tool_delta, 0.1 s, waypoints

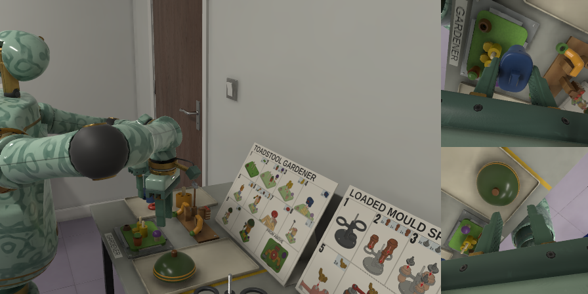R -131 458 925, 0 100 1, -23 1 -97, 37. L -223 518 1222, 0 100 -1, 81 1 58, 41. Base. Camera 654, 0 29 96, 100 -1 0

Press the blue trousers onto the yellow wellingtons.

R500500500499500500500 L466458526500500517490 B500500500
